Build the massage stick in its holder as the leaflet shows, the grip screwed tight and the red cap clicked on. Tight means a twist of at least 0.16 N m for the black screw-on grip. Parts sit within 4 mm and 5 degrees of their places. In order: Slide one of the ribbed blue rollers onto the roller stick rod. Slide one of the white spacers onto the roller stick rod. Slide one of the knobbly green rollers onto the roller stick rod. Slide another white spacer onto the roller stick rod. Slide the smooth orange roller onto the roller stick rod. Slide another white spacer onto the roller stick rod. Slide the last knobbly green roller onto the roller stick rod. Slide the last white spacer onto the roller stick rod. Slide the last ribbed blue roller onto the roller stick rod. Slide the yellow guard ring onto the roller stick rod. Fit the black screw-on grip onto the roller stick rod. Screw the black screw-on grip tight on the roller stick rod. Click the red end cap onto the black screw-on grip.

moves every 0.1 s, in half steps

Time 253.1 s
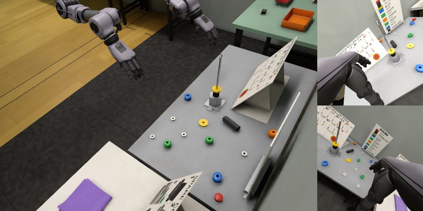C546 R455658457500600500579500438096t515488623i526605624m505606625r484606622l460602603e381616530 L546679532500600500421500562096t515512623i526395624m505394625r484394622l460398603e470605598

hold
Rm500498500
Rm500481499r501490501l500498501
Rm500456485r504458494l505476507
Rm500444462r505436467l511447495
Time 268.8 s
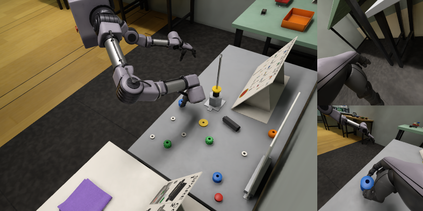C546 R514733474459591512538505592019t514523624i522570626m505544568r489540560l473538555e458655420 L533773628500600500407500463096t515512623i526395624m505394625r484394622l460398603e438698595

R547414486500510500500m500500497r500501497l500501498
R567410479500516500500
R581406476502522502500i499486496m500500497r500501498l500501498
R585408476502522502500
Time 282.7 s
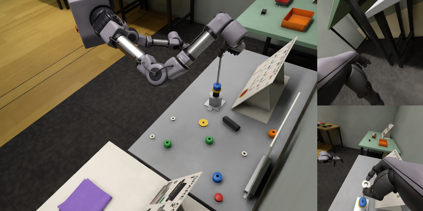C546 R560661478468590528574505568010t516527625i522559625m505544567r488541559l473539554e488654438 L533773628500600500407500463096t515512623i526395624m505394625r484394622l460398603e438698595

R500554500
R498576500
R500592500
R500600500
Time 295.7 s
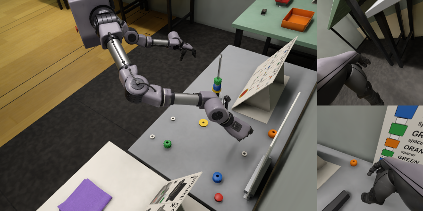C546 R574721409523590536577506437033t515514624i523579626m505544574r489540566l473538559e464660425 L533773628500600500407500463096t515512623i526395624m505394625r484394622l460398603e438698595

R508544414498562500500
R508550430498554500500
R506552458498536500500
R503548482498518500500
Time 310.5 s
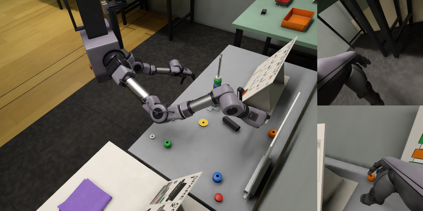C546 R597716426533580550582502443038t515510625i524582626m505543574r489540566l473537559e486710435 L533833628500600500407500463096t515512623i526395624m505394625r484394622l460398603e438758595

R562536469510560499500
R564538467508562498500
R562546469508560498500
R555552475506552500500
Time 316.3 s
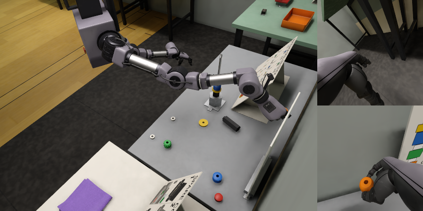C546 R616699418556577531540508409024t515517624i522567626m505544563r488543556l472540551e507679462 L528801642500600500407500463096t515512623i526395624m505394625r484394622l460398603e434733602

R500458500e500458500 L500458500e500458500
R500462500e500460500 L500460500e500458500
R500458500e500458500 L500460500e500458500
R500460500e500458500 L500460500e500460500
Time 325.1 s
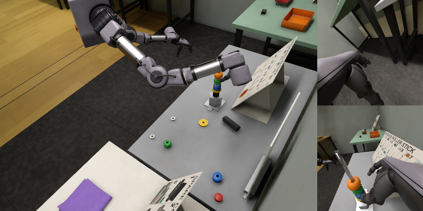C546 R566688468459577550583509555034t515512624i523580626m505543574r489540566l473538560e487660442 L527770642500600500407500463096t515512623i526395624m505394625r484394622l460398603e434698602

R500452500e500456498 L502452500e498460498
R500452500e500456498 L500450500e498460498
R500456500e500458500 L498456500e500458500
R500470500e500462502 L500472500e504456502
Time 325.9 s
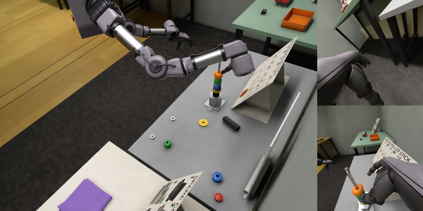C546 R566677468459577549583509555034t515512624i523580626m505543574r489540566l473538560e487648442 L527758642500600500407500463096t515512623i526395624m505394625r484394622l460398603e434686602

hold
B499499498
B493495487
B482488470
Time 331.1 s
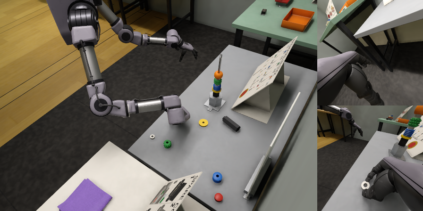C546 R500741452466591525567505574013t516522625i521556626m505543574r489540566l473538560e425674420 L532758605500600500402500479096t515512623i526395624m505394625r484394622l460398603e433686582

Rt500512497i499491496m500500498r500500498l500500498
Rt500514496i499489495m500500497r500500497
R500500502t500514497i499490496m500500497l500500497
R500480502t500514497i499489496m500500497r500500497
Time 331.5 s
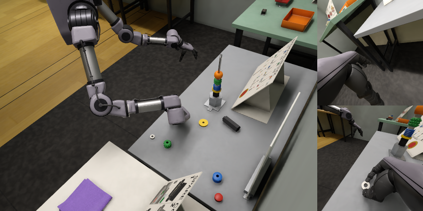C546 R500742452466591525567505574011t515524624i521555625m505543572r489540564l473538558e425674420 L532758605500600500402500479096t515512623i526395624m505394625r484394622l460398603e433686582

R504458502t502514497m500500497r500500497l500500498
R518436501500504500500t503510498i499492497m500500497l500500498
R536420506500508500500t504506499i500494498m500500497r500500497l500500498
R558410511502512500500m500500497r500501498l500501498
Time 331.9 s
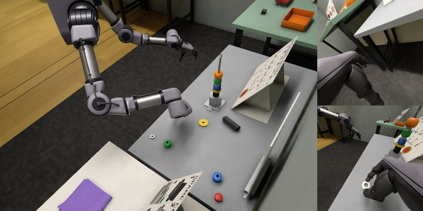C546 R504728453467591526569505572010t514525624i521557626m505544568r489540561l473538555e426667414 L531758605500600500402500479096t515512623i526395624m505394625r484394622l460398603e433686582

R573410516502514500500t503507499i499492497
R581408516500516500500i499493498
R581408516500516500500t501507499m500500501
R581408518500516500500r500500501
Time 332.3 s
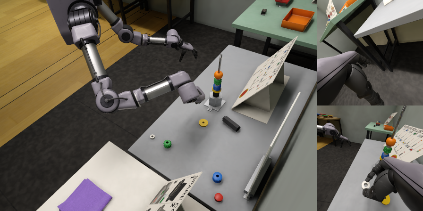C546 R521708457470591530577505563011t515524625i521557626m505544566r488541559l473539554e437665416 L532758605500600500402500479096t515512623i526395624m505394625r484394622l460398603e433686582

R579410516500514500500i499492497
R579410516500514500500l500500501
R579408518500516500500
R579408518500516500500t502508498
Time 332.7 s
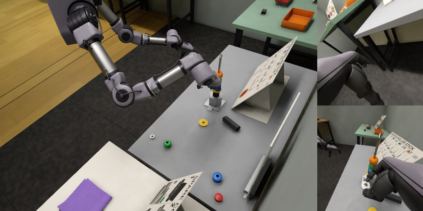C546 R538688460473590533584505554011t515524625i521556626m505544567r488541560l473539554e454666426 L532758605500600500402500479096t515512623i526395624m505394625r484394622l460398603e433686582

R579410516498516500500t502510498i499491497r500501499l500500499
R581408516498516500500t502511498i499490497m500501499r500501498
R579410518500514500500t502511498i499489496m500501498l500501498
R571416522500514500500t502512498i499488495m500500497r500501498l500501498
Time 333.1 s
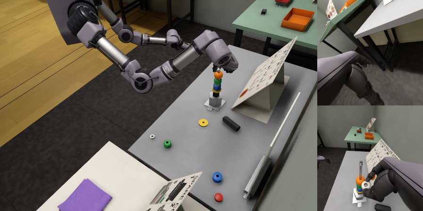C546 R556668464477590536590505544011t515525625i521556626m505544566r488542558l473539553e473659441 L532758605500600500402500479096t515512623i526395624m505394625r484394622l460398603e433686582

R555428527498512500500i499487495m500500497r500501498
R526452533498508500500t503513497l500500498
R504474536t503512497i499490496
R495494522t503510498i499491497m500501499r500500499
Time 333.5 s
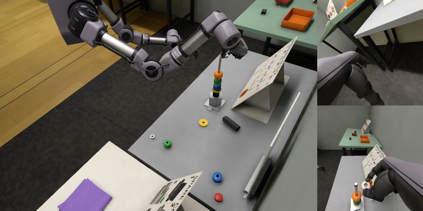C546 R563657471479590537592506538011t515524625i521556626m505544563r488543557l472540551e482654450 L532758605500600500402500479096t515512623i526395624m505394625r484394622l460398603e433686582

Rt502507499i499493498m500500501r500499501l500500501
R500500500t502506499m500500502r500499502l500500502
Ri499492497m500499503r500499503l500499503
Rm500499503
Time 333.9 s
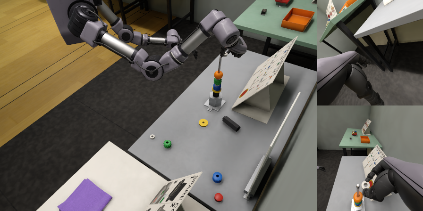C546 R563657472479591537592506538011t516524625i521557626m505544565r488542558l472539553e482654451 L532758605500600500402500479096t515512623i526395624m505394625r484394622l460398603e433686582

hold
hold
R496502508
R491502516
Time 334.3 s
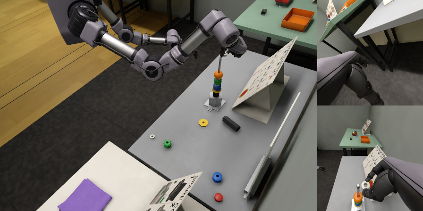C546 R562657472479591537592506538011t516524625i521556626m505544567r488542559l473539554e482654451 L532758605500600500402500479096t515512623i526395624m505394625r484394622l460398603e433686582

R489502521
R491502522
R493504516
R495504510
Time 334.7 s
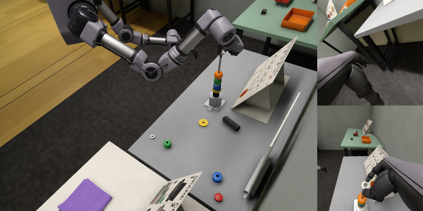C546 R560658477479591537592506538011t516524625i521556626m505544567r488542559l473539554e481657453 L532758605500600500402500479096t515512623i526395624m505394625r484394622l460398603e433686582

R498504504
R500508502
R500510500
R500508500
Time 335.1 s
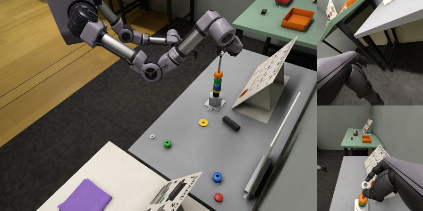C546 R560659477479591537592506538011t516524625i521556626m505544567r488542559l473539554e480658453 L532758605500600500402500479096t515512623i526395624m505394625r484394622l460398603e433686582

R500508500
R500508500
R500506500
hold
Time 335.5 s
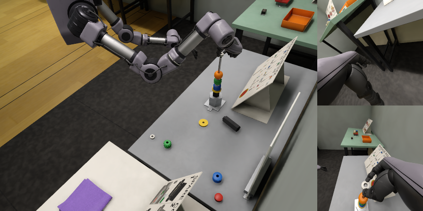C546 R560661477479591537592506538011t516524625i521556626m505544567r488542559l473539554e480659453 L532758605500600500402500479096t515512623i526395624m505394625r484394622l460398603e433686582

hold
hold
R500518500
R500538500
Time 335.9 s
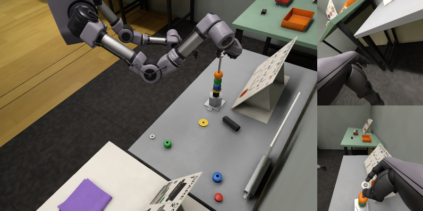C546 R560663477479591537592506538011t516524625i521556626m505544567r488542559l473539554e479659453 L532758605500600500402500479096t515512623i526395624m505394625r484394622l460398603e433686582

R498558500
R498570500
R500572500
R500568500
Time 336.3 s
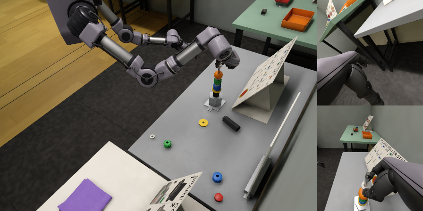C546 R560678477479590537592506538011t516524625i521556626m505544567r488542559l473539554e475665453 L532758605500600500402500479096t515512623i526395624m505394625r484394622l460398603e433686582

R500556502
R500540502
R500520500
R500506498
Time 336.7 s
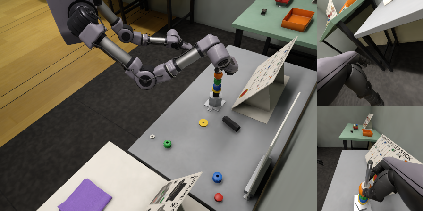C546 R560685477479590537592506538011t516524625i521556626m505544567r488542559l473539554e472668453 L532758605500600500402500479096t515512623i526395624m505394625r484394622l460398603e433686582

hold
hold
R500502500t500506499i499495498r500500501
R500504500t500502500i500498500
Rt500499500i500501500r500500499
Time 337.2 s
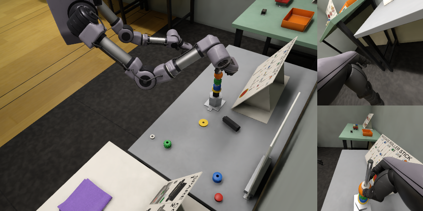C546 R560686477479591537592506538012t515524625i521557626m505544567r488542560l473539554e472668453 L532758605500600500402500479096t515512623i526395624m505394625r484394622l460398603e433686582

R500500496r500500499
R507500478t500499500
R514498457t500499500i500501500
R505504438500498500500t500497500i500503500
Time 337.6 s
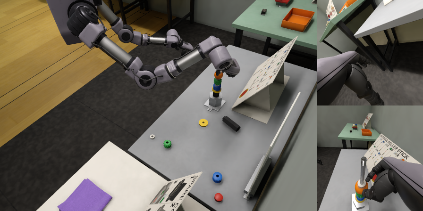C546 R562686473479590537592506538013t515522625i521558626m505544567r488542559l473539554e473666451 L532758605500600500402500479096t515512623i526395624m505394625r484394622l460398603e433686582

R488514427500496498500t500494500i501508500m500500502r500499502l500500502
R452532423500492500500t500492500i501514500m500500505r500499505l500499503
R422544426500490500500t500491500i502515500m500500505r500499505l500499504
R409550429500488500500t500490500i502514500m500500505r500499505l500499503
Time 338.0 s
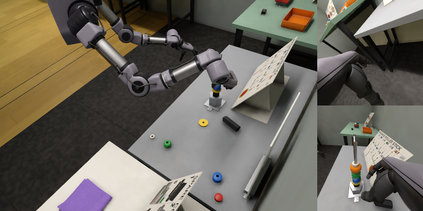C546 R553692457477591535590506543027t515515625i523570626m505543571r489541563l473538557e464666436 L532758605500600500402500479096t515512623i526395624m505394625r484394622l460398603e433686582

R407552429502486500500t500492499i501511499l500500503
R408552427502486500500
R409552429502488500500t499499500l500500501
R407552429500488500500t500501500i500501500
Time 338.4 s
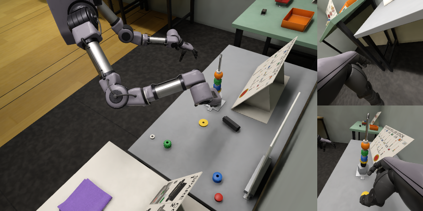C546 R533703441474591533585505552040t515507624i524581625m505543574r489540566l473538560e444660415 L532758605500600500402500479096t515512623i526395624m505394625r484394622l460398603e433686582

R407550429500486500500t500503500
R408550427502486500500t500503500
R410550427502488500500t500503500
R409550429500488502500
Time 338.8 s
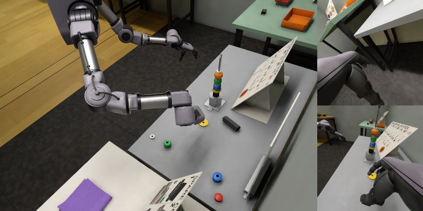C546 R512714425471591531580505560037t515510624i524581625m505543574r489540566l473538559e432645402 L532758605500600500402500479096t515512623i526395624m505394625r484394622l460398603e433686582

R411552431500488502500
R423554440500488500500t500501500
R436556451500490500500
R457556470
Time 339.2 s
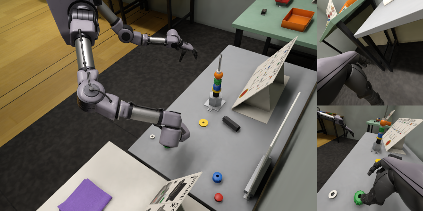C546 R496726412469591528575505566036t515511624i524581625m505543574r489540566l473538559e427642399 L532758605500600500402500479096t515512623i526395624m505394625r484394622l460398603e433686582

R481548487
R496526498
hold
hold
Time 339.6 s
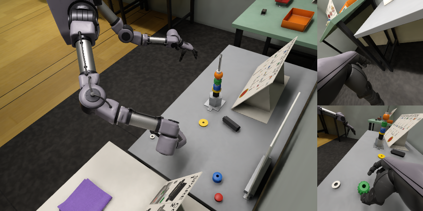C546 R493732410468591528574505567036t515511624i524581625m505543574r489540566l473538559e426648402 L532758605500600500402500479096t515512623i526395624m505394625r484394622l460398603e433686582

R500500498500498500500
hold
hold
R498508504t500501500i500498500
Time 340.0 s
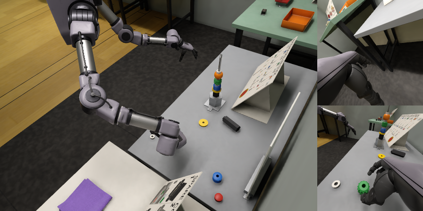C546 R493732410468591528574505568036t515511624i524581625m505543574r489540566l473538559e427648402 L532758605500600500402500479096t515512623i526395624m505394625r484394622l460398603e433686582

R494518506t500504500i500495500
R494524508
R496524508t500504500i500495500
R498522504t500504500i500495500
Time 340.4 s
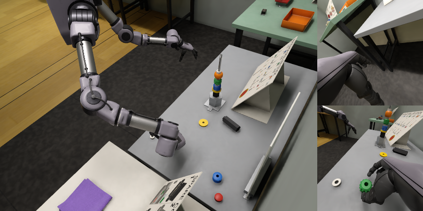C546 R492737412468590528574505568030t515515624i523576625m505543574r489540566l473538559e426652404 L532758605500600500402500479096t515512623i526395624m505394625r484394622l460398603e433686582

R498518502
R498512500t500504500i500496500
R500506500t500504500i500496500
Rt500504500i500496500
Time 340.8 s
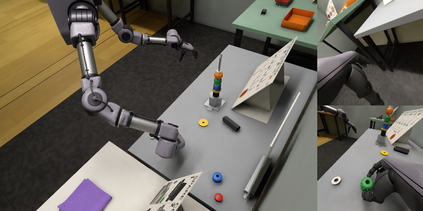C546 R491740412468590528574505568023t515519624i523571625m505543574r489540566l473538559e426655406 L532758605500600500402500479096t515512623i526395624m505394625r484394622l460398603e433686582

Rt500504500i500496500
Rt500502500i500498500
Rt500507499i499494499m500500499r500500499l500500499
Rt501512498i499488497m500500497r500500497l500500497
Rt501514497i499486496
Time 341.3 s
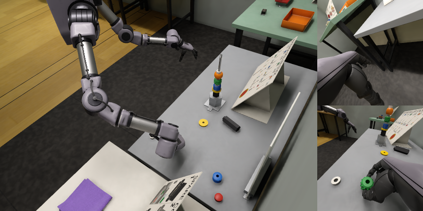C546 R491740412468591528574505568020t515521624i522569626m505543573r489540565l473538558e426655406 L532758605500600500402500479096t515512623i526395624m505394625r484394622l460398603e433686582

R500498500t502515497i499485496m500500497r500500497
R500478498t502515497m500500497r500500497l500500498
R504454500m500500497l500500498
R519434513500504500500m500500497r500500497l500500498
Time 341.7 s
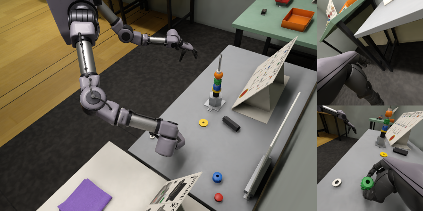C546 R492735412468591528574505568019t514522624i522568625m505543569r489540561l473538555e426650403 L531758605500600500402500479096t515512623i526395624m505394625r484394622l460398603e433686582

R539422528500506500500m500500497r500501497l500500498
R558418543500508500500
R571420552502510500500t503515497m500500497r500501498l500501498
R579420558502510500500
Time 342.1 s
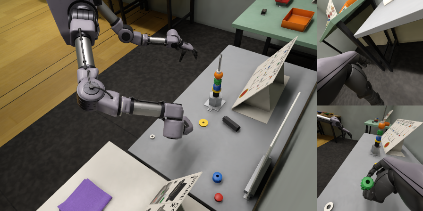C546 R504718420470591529577505563019t514522624i522568625m505544566r488541558l473538553e429638398 L532758605500600500402500479096t515512623i526395624m505394625r484394622l460398603e433686582

R579422558502512500500m500501498r500501498l500501498
R579420558500512500500
R579418556500512500500
R579422556500510500500m500501499r500501499l500501499
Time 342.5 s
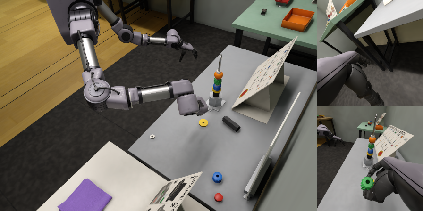C546 R520700433472591532582506556020t514522624i522568625m505544564r488542556l473539552e435643402 L532758605500600500402500479096t515512623i526395624m505394625r484394622l460398603e433686582

R581420558500510500500
R579420560500512500500
R577422558500512498500
R579422556500512498500
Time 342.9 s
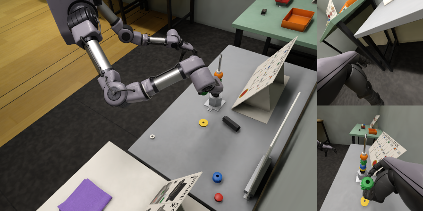C546 R538683445475591534587505549020t514522624i522568626m505545563r488543555l472540551e450656415 L532758605500600500402500479096t515512623i526395624m505394625r484394622l460398603e433686582

R581420558500510500500
R579420558500510500500
R577420558500510500500t504515497
R567428558500510500500
